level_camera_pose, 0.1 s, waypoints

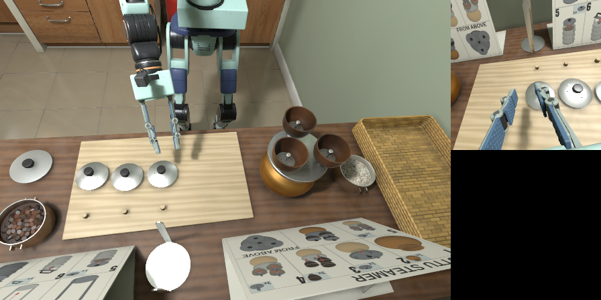R -109 557 358, 22 72 -66, -95 -1 -32, 39. Camera 684, 8 85 53, 100 -9 0
R473639340522572434405499468039

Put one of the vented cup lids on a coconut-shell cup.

R467643339521570432405499470046
